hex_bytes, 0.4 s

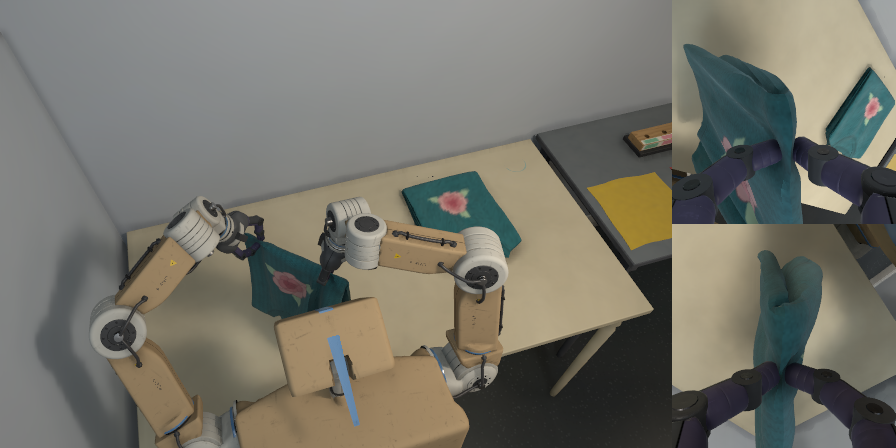R -42 995 620, -19 98 10, -46 0 -89, 0, tips 0 -10 143, 0 7 144. L -204 996 707, 33 86 38, 46 -50 74, 3, tips 0 11 144, 0 -8 143. Base. Camera 1409, -2 80 60, 100 3 0

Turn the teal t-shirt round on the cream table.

8037007E792176E571FFF8008008008008008007CE78879E78A87B615FFF800800800800800800800800800
